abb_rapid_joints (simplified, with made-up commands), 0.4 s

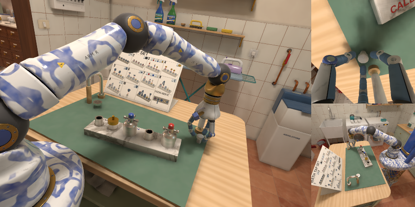R joints 10 59 -43 67 39 68 -93, 564 -305 49, 0 0 -100, 75 66 0, 40, tips 0 -28 146, 24 14 147, -24 14 146. Torso joints 539. Base. Camera -48 -334 440, 84 33 -44, 42 -90 13
MoveAbsJ [9.5,59.4,-42.8,66.8,39.1,67.7,-93.1], v10, fine, tool0;
g_MoveTo 40.3;
Set_thumb [0.0,-28.4,146.4];
Set_index [24.4,13.8,146.6];
Set_middle [-24.2,14.2,146.3];
Set_torso [538.7];
Set_base [0.0,0.0,0.0];

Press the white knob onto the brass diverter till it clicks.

MoveAbsJ [9.5,59.7,-42.5,67.3,39.2,66.8,-93.3], v20, fine, tool0;
g_MoveTo 37.8;
Set_thumb [0.0,-26.4,146.4];
Set_index [22.4,12.8,146.6];
Set_middle [-22.2,13.2,146.3];
